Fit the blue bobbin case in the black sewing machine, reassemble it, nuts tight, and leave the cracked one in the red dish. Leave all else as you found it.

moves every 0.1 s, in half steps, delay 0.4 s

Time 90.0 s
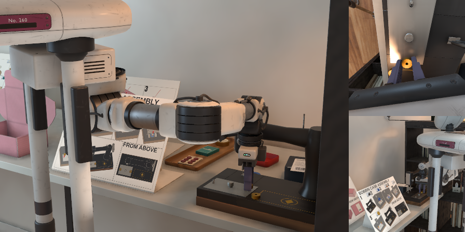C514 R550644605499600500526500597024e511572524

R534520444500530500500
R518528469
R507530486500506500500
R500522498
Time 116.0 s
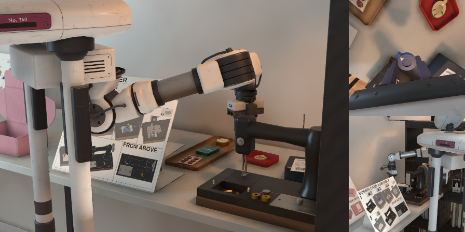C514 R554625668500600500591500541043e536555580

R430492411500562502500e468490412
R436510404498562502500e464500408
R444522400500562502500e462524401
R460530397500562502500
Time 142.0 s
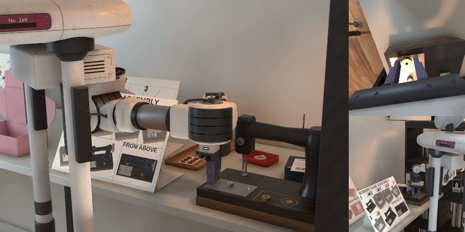C514 R526645620500600500531500595033e518575530

R500500500500508500500
R500500500500546500500
R500500500500590500500
R500500500500614500500e500498500
R500500500500618500500
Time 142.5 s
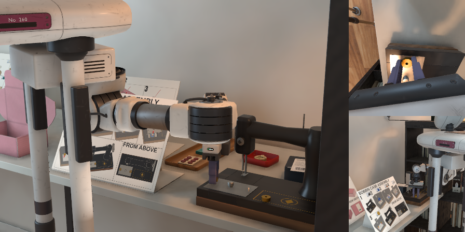C514 R526645620500600500526500597024e518575530

R500500500500618500500e500494500
R500500500500618500500
R500500500500618500500
R500500500500618500500e500496500
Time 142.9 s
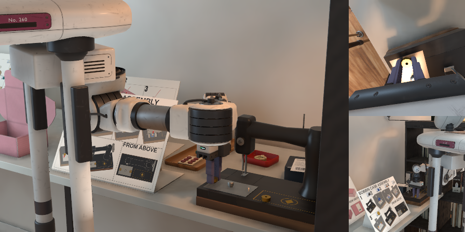C514 R526645620500600500570500572024e518575530

R500500500500618500500
R500500500500618500500
R500500500500620500500e500502498
R500500500500620500500
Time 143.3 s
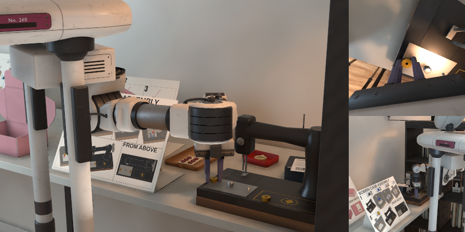C514 R526645620500600500600500497024e518575531

R500500500500618500500e500496500
R500500500500618498500
R500500500500618498500
R500500500500612500500e500500498
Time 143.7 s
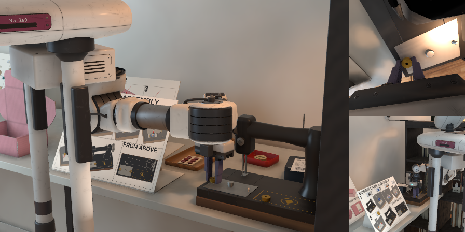C514 R526645620500600500565500424024e518575531

R500500500502574500500
hold
hold
R500500498500500500500
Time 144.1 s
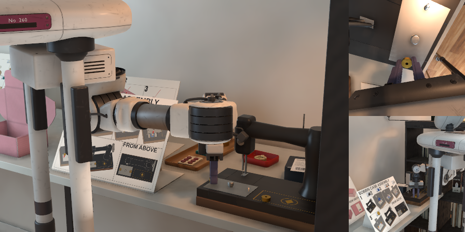C514 R526645620500600500489500401024e518575531

hold
R500500500500500500510
R500500500500500500508
hold
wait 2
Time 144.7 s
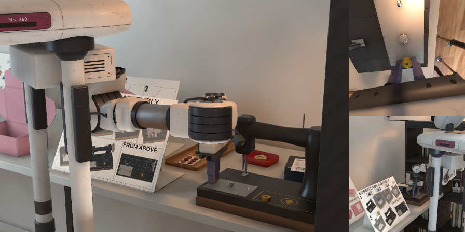C514 R526645620500600500457500410024e518574531

hold
R500500500500476500500
R500500500500432500500
R500500500500396500500e500498502
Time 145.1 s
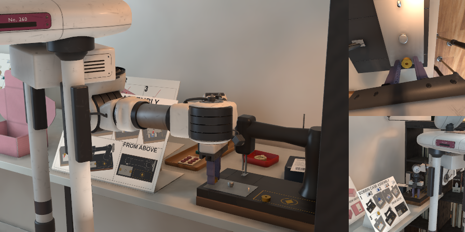C514 R526645620500600500457500410032e518575531

R500500500500382500500
R500500500500380500500e500498502
R500500500500382500500
R500500500500382500500e500494502
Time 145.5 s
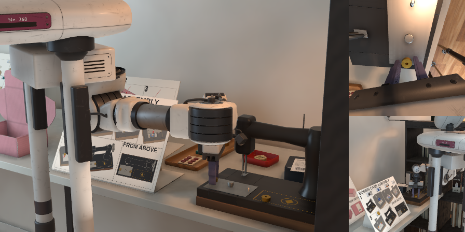C514 R526645620500600500486500401032e518575531

R500500500500382500500
R500500498498382500500
R500500498498382500500e500498498
R500500500500382500500
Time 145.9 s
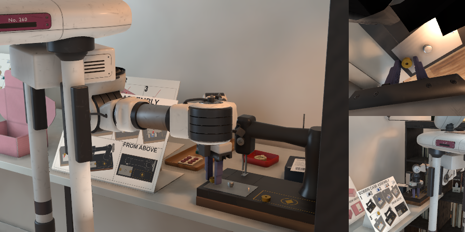C514 R526645620500600500563500423032e518575530

R500500502500382500500e500496498
R500500500500380500500
R500500500500380500500
R500500500500382500500e500500500
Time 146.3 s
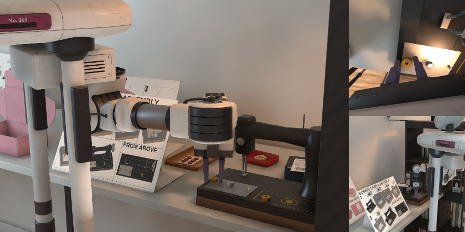C514 R526645620500600500600500495032e518575531

R500500500500382500500
R500500500500406498468
R500500500500450500500
R500500500500486500500
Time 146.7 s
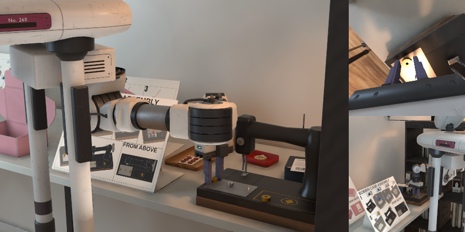C514 R526645620499600500571500570032e518575530

hold
hold
hold
R500500500500526500500e500494500
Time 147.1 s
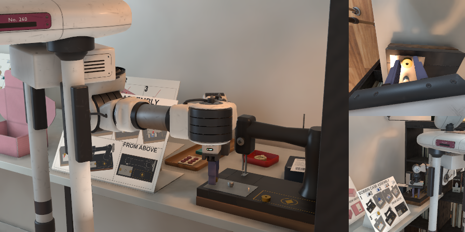C514 R526645620500600500526500597032e518575530

R500500500500568500500
R500500500500604500500e500496500
R500500500500616500500
R500500500500618500500
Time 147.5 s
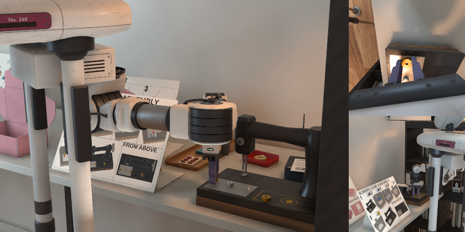C514 R526645620500600500527500596023e518575530

R500500500500618500500e500498500
R500500500500620500500
R500500500500618500500
R500500500500618500500e500500498
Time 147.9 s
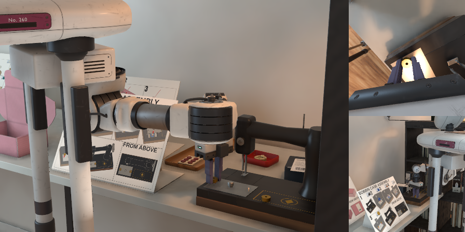C514 R526645620500600500588500547023e518575531

R500500500500618500500
R500500500500620500500e500494500
R500500500500620498500
R500500500500618498500
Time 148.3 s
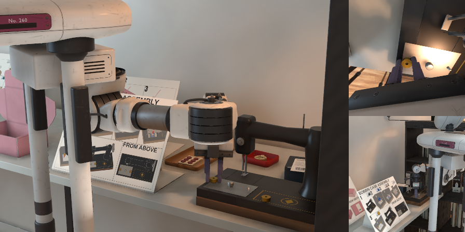C514 R526645620500600500597500477023e518575531

R500500500500618500500e500500500
R500500500502618500500
R500500500502618500500
R500500500500594500500e500498498
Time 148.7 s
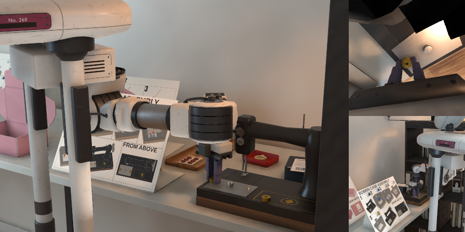C514 R526645620500600500539500408023e518575531

R500500500500550500500
hold
R500500500500502500500
hold
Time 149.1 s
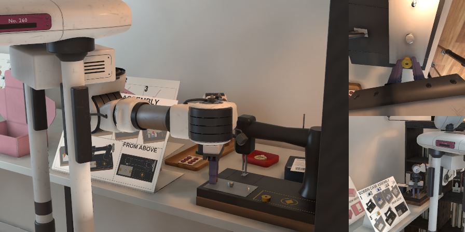C514 R526645620500600500469500405023e518575531

hold
R500500500500500500510
R500500500500500500509
hold
hold
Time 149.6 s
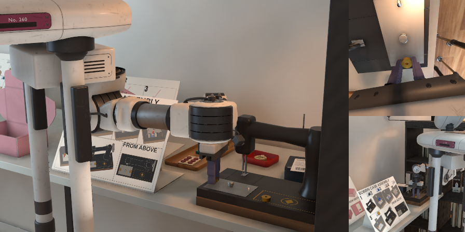C514 R526645620500600500457500410023e518574531

R500500500500492500500
R500500500500454500500
R500500500500412500500e498498496
R500500500500386500500
R500500500500382500500
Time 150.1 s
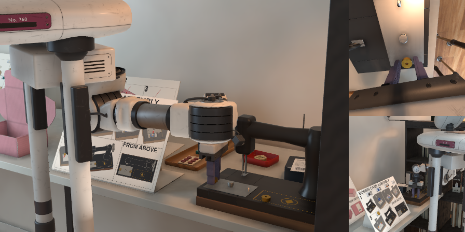C514 R526645620500600500457500410032e518574531

R500500500500382500500e500498502
R500500500500382500500
R500500500500382500500
R500500500500382500500e500500500
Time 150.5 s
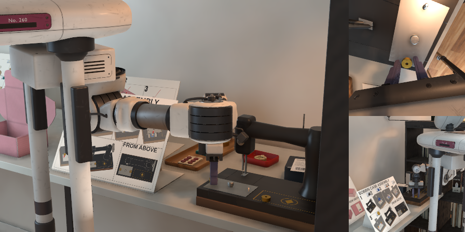C514 R526646620500600500507500400032e518574531

R500500500500380500500
R500500500498380500500
R500500498498382500500e500498498
R500500500500382500500
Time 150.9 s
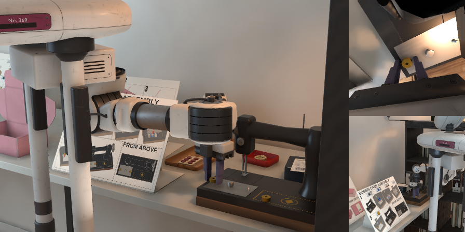C514 R526645620500600500578500437032e518575530

R500500500500382500500e498494496
R500500500500382500500
R500500500500382500500
R500500500500388500468e500500500
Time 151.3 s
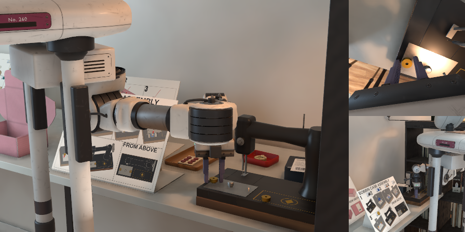C514 R526645620500600500599500516032e518575531

R500500500500428500500
R500500500500470500500
hold
hold
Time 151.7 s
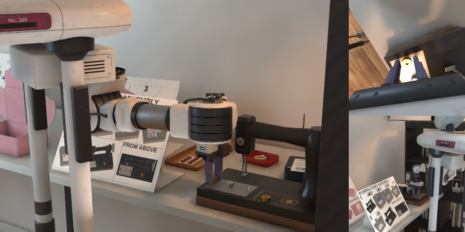C514 R526645620500600500555500583032e518575530

hold
R500500500500508500500
R500500500500546500500
R500500500500588500500e500500500
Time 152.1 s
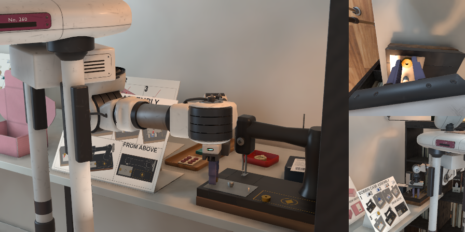C514 R526646620500600500526500597024e518575531

R500500500500614500500
R500500500500618500500e500498500
R500500500500618500500
R500500500500618500500e500496500
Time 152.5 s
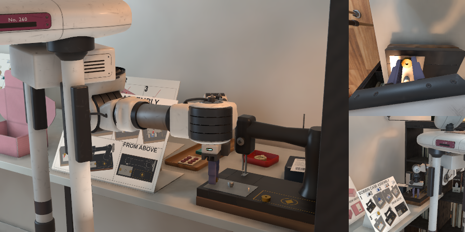C514 R526646620500600500537500593024e518575531

R500500500500620500500
R500500500500620500500e500498500
R500500500500618500500
R500500500500618500500e500498500
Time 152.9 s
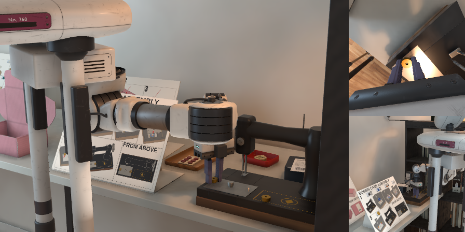C514 R526646620500600500596500528024e518575531

R500500500500618500500
R500500500500618500500e500496500
R500500500500618500500
R500500500500620500500
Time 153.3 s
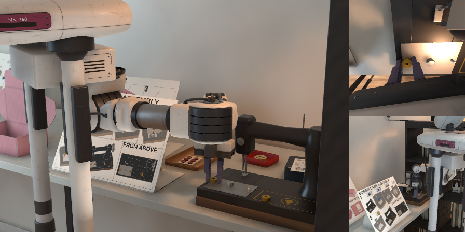C514 R526646620500600500590500457024e518575531

R500500500500620500500e500500500
R500500500500610500500
R500500500500572500500
R500498500500530500500
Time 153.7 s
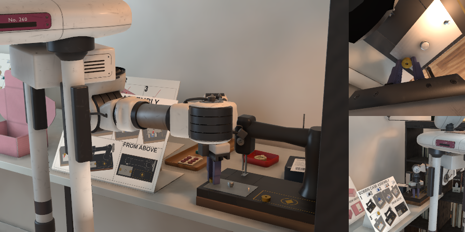C514 R526646620500600500530500405024e518575531

hold
hold
hold
hold
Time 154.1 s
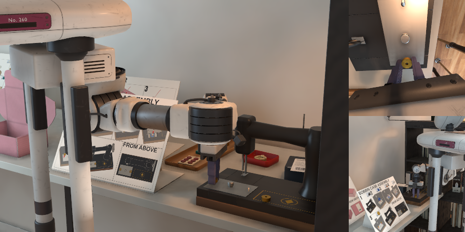C514 R526646620500600500460500409024e518575531

hold
hold
R498496498
hold
hold
R498496500500500500510
R498496500500500500508
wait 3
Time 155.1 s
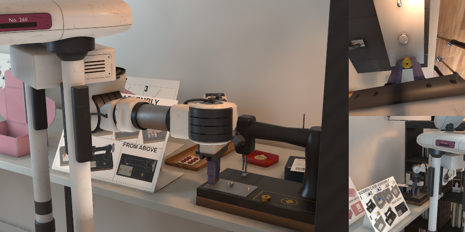C514 R526646620500600500457500410024e518575530

hold
R500502500500476500500
R500502500500432500500e500496500
R500500500500396500500
R500500500500382500500e500494502
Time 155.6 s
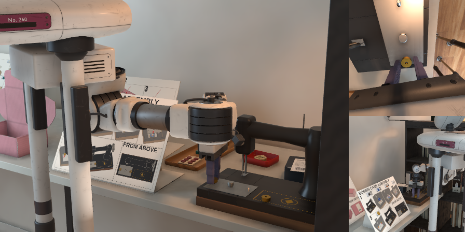C514 R526645620500600500457500410032e518575530

R500500500500382500500
R500500498500382500500
R502500500500382498500e500498502
R500500500500382498500
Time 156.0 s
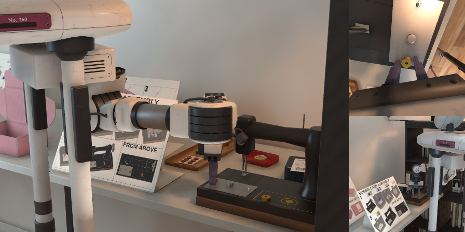C514 R526645620500600500507500400032e518575530

R500500500498382500500
R500500500498382500500e502500502
R500500500500380500500
R500500500500380500500e500498502
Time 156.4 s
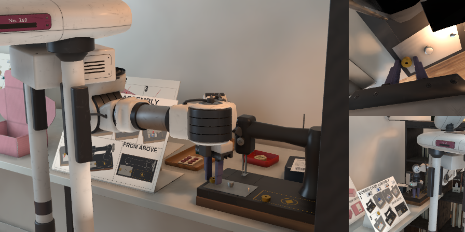C514 R526645620500600500571500430032e518575530

R500500500500382500500
R500500500500382500500e500496502
R500500500500382500500
R500500500498382500500
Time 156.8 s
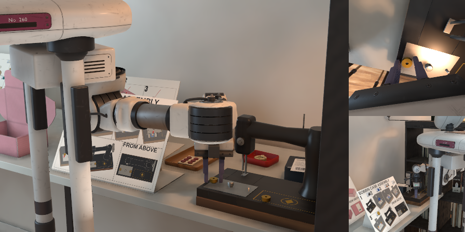C514 R526645620500600500599500516032e518575530

R500500500500406500468e500498500
R500500500500450500500
hold
hold
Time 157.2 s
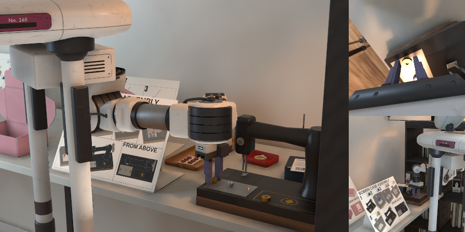C514 R526645620500600500564500577032e518575530

hold
hold
R500500498500524500500
R500500498500568500500
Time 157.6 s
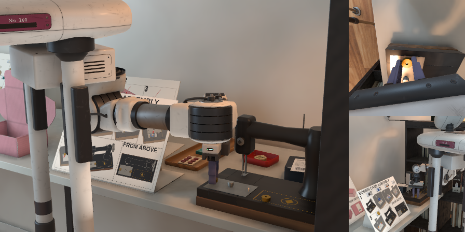C514 R526645620500600500526500597024e518574531

R500500498500604500500
R500500498500618500500e500498502
R500500498500620500500
R500500498500620500500
R500500498500620500500e498498496
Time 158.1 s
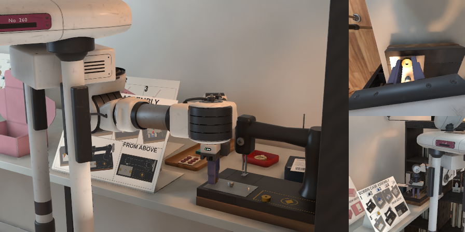C514 R526645620500600500553500585024e518575530

R498500498500620500500
R498500498500620500500
R498500498500620500500e500498502
R498500498500620500500
